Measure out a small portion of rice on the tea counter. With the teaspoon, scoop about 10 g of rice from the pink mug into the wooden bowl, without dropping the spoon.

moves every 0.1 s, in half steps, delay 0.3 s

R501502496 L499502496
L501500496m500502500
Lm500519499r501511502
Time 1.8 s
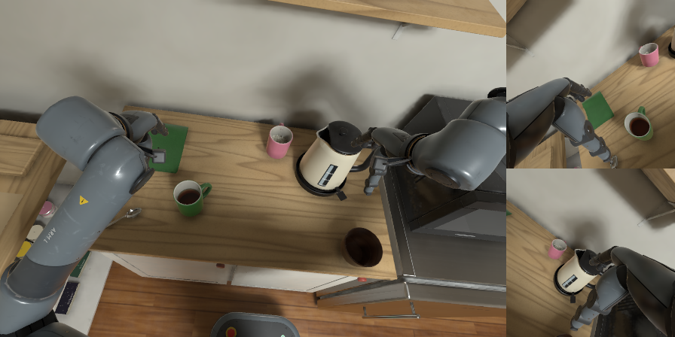C559 R573612322500600499507501600096t517487622i529606624m506607625r482607621e650595265 L459619325499600500493500400096t517513622i529394623m506393625r482393621e420629238

Lm500544486r504542495
Li500501500m500556464r505564468
Lm500543457r504553450
Lm500520468r501526455
L501502496
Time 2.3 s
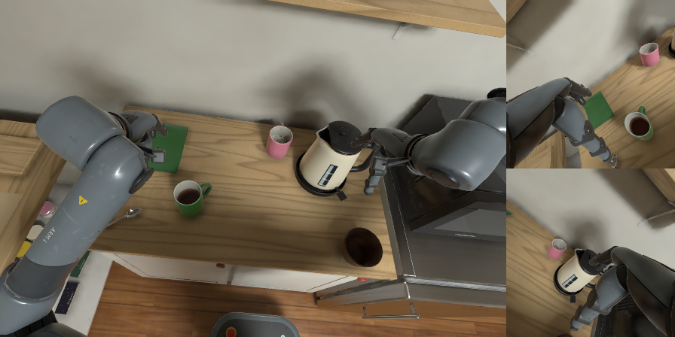C559 R573612322500600499507501600096t517487622i529606624m506607625r482607621e650595265 L459619325499600500493500400087t517513622i529394623m506425618r484420621e420629239

Lm500502493r500501493
Li500501501m500500495r500499495
R502494498 L495510493500498500500t500494502i499510502m500500496r500499496
R502482498 L485524487500492500500t500489502
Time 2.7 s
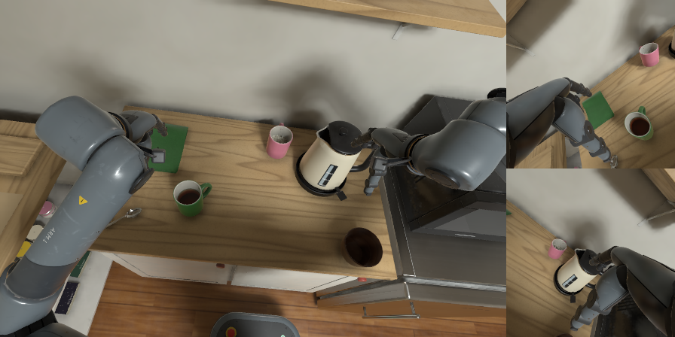C559 R573612322500600499507501600096t517487622i529606624m506607625r482607621e650595265 L459619325499600500493500400071t517513622i529395624m506456580r487460572e420629238

R499466496 L470544482498486498500t500488502i499514500
R499454496 L455560476498482498500t500489500i499510495
R499450496 L441576471496478499500t500490494i499510491
R499448496e485466507 L432590467496472499500t500491491i499511485
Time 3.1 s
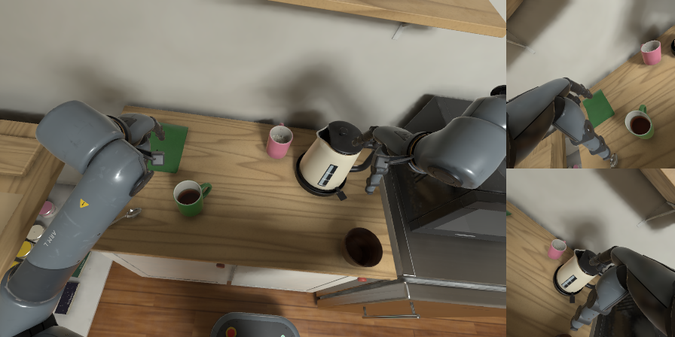C559 R573609322500600499507501600096t517487622i529606624m506607625r482607621e649593266 L456623324500600499498499400059t517505624i528404626m506456575r487460567e421633234

R499454496e489468504 L428596465494470499500t500489485i499511488
R501466496e485482509 L427598463494470499500t500489488i499511493
R501480496 L428600465496468499500t500489492i499510498
L426600466496468499500t500490497i499511499
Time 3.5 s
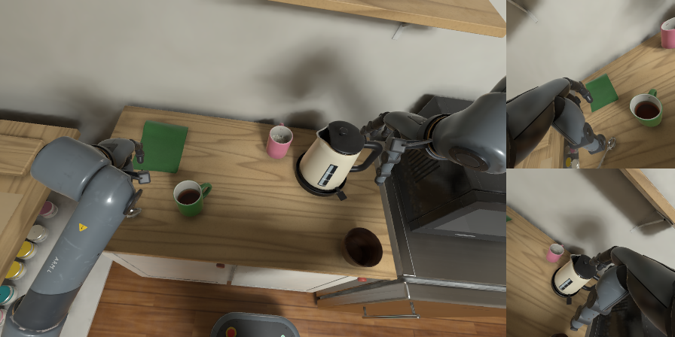C559 R573598322500600499507501600096t517487622i529606623m506607625r482607621e647586266 L442640318502600496517496401037t517492618i527420613m506456575r487460567e424643218

L433594469494472499500t500489499i499505500
L439592469494474501500t500492500i500502500
L450584475496480501500t501497499i500505498m500500499r500500499
L466576482498486500500t500504500i500502500m500501500r500501500
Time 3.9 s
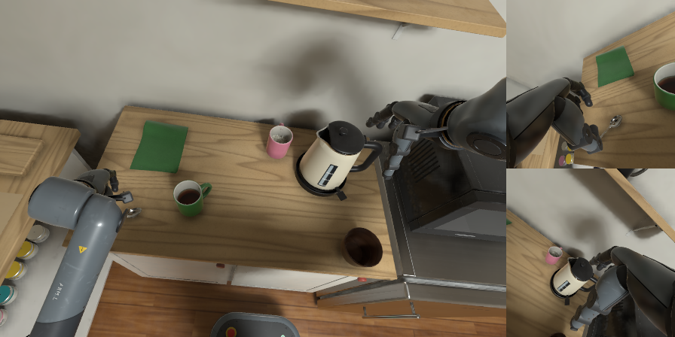C559 R573594322500600499507501600096t517487622i529606623m506607625r482607621e647585266 L426661311505600493539491408018t517479608i526433609m506456575r487460567e429649204

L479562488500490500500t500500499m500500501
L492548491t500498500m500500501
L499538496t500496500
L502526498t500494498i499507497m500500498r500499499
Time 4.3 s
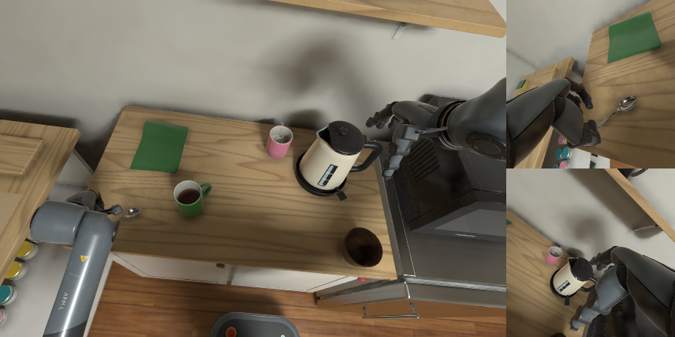C559 R573594322500600499507501600096t517487622i529606623m506607625r482607621e647585266 L416679306506599490551489415012t518475607i525437608m506456575r487460567e433652199

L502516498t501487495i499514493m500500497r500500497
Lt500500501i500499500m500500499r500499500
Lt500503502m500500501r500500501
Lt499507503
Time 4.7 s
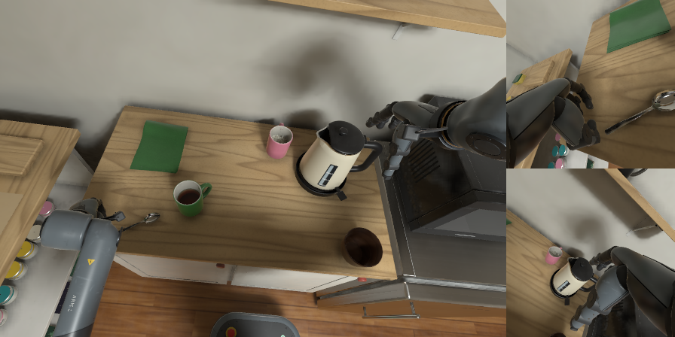C559 R573594322500600499507501600096t517487622i529606623m506607625r482607621e647585266 L415686306506599491552489416006t518470607i525439608m506456574r487460566e434653198

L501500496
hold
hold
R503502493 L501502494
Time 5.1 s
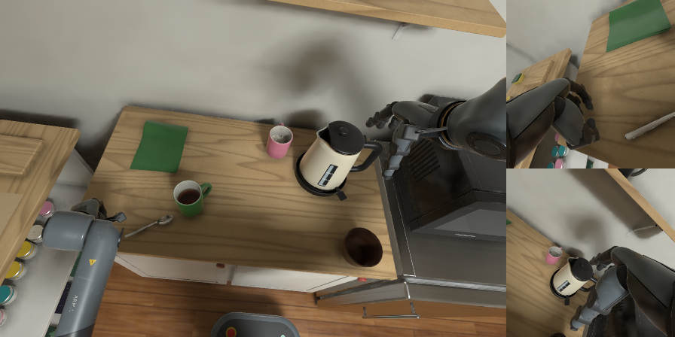C559 R573594322500600499507501600096t517487622i529606623m506607625r482607621e647585266 L415686306506599491552489416008t517471608i525437608m506456575r487460567e434653198

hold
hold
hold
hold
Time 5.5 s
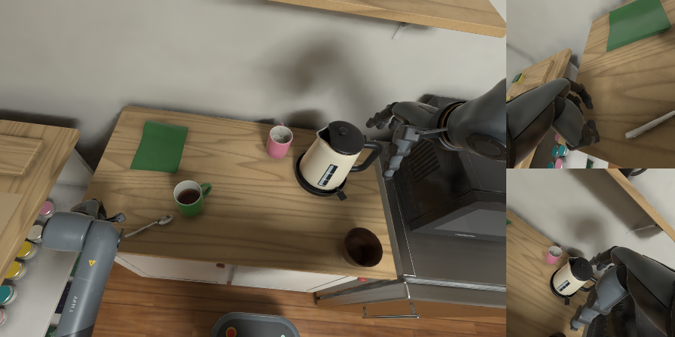C559 R573594322500600499507501600096t517487622i529606623m506607625r482607621e647585266 L415686306506599491552489416009t517471608i526436609m506456575r487460567e434653197

L492502489500504500500
L482500481500508500500
L468500472500514500500
L456500464500520500500
L449502459500524500500
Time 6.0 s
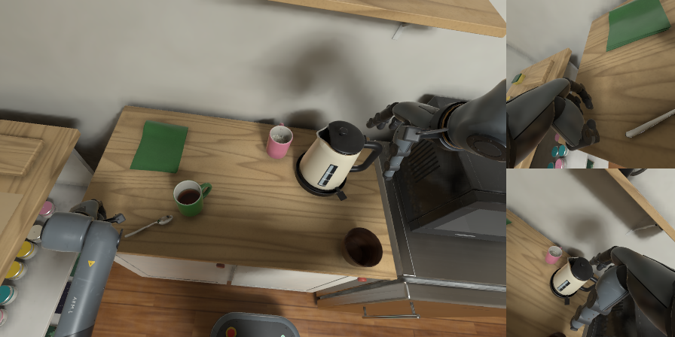C559 R573594322500600499507501600096t517487622i529606623m506607625r482607621e647585266 L414686305506599490551489415009t517471608i526436609m506456575r487460567e434652196

L447502458500526500500
L444500456500526500500
L444500456500524500500
L449500459500524500500
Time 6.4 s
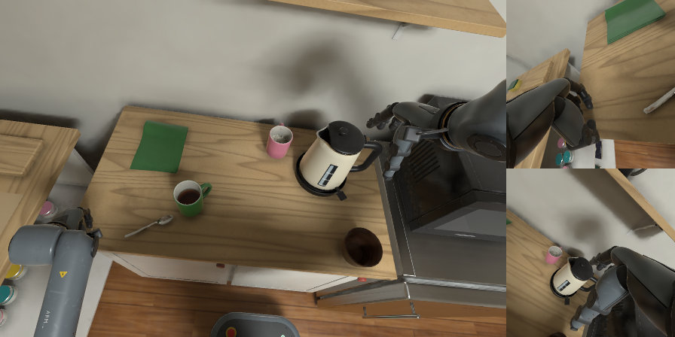C559 R573594321500600499507501600096t517487622i529606623m506607625r482607621e647585266 L406686298504599490539489409009t517471608i526436609m506456575r487460567e434649191

L454500462500522498500
L463500469500516498500
L475500478500512500500
L489500488
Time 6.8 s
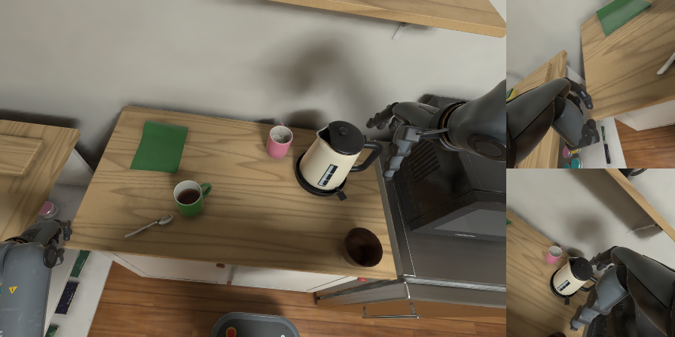C559 R573594321500600499507501600096t517487622i529606623m506607625r482607621e647585266 L392686289502599489518489402009t517471608i526436609m506456575r487460567e432643186

hold
hold
hold
hold
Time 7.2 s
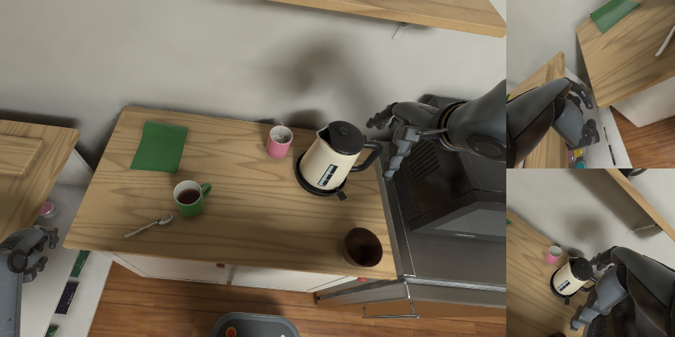C559 R573594321500600499507501600096t517487622i529606623m506607625r482607621e647585266 L387686285501599489511489401009t517471608i526436609m506456575r487460567e431642186

L500502498
L508500500
L524498506
L541494512
L561490520
L574488526e491500518
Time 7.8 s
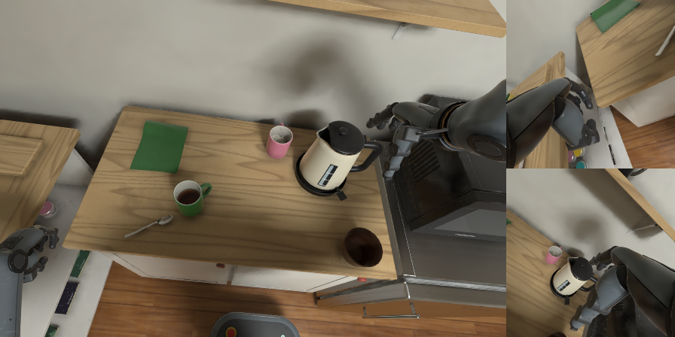C559 R573594322500600499507501600096t517487622i529606623m506607625r482607621e647585266 L388686286501599489512489401009t517471608i526436609m506456575r487460567e432642186

L583488528500498500500
L585490528500494500500
L585498528502488500500
L585504530502482500500
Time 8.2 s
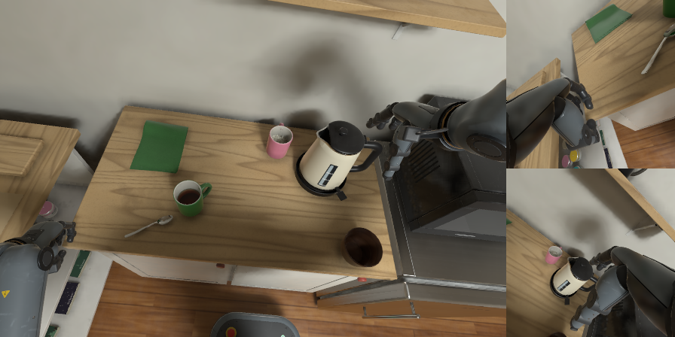C559 R573594322500600499507501600096t517487622i529606623m506607625r482607621e647585266 L402683291501599489512489401009t517471608i526436609m506456575r487460567e432643185

L581510529500476500500
L576514526500474500500
L572514524500474500500
L561512520502478498500
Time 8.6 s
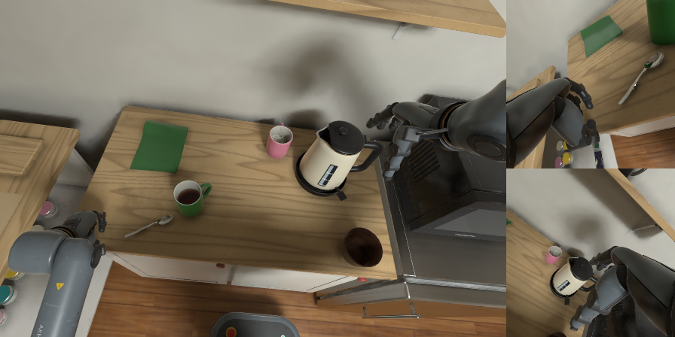C559 R573594321500600499507501600096t517487622i529606623m506607625r482607621e647585266 L419683297502599489521489403009t517471608i526436609m506456575r487460567e433646187

L545510513502484498500
L528508507500490500500
hold
hold
